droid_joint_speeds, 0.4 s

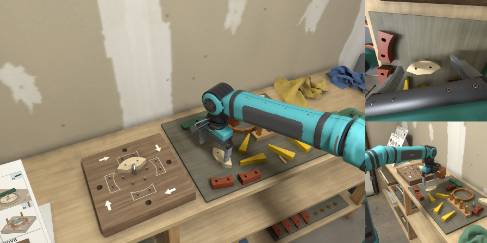R joints -39 -4 106 1 77 94, 487 350 939, -1 1 -100, 82 57 0, 110. Camera -212 538 1710, 74 -8 -67, -11 -99 -1

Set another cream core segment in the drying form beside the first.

[0.06, -0.03, 0.06, 0.00, -0.04, 0.11, 0.00]
